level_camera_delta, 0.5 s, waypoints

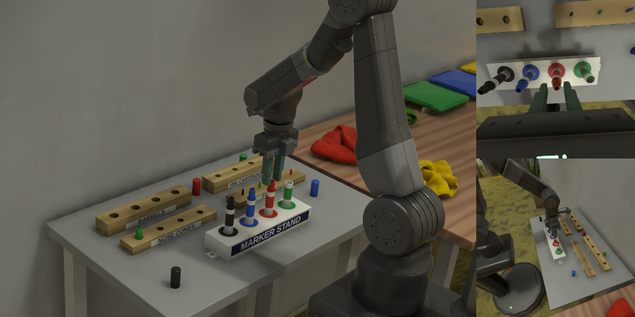R 147 819 1560, 0 100 0, 69 1 72, 28. Base. Camera 960, 4 44 90, 100 -8 0

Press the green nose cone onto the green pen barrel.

R412487465501501500500 B500500500
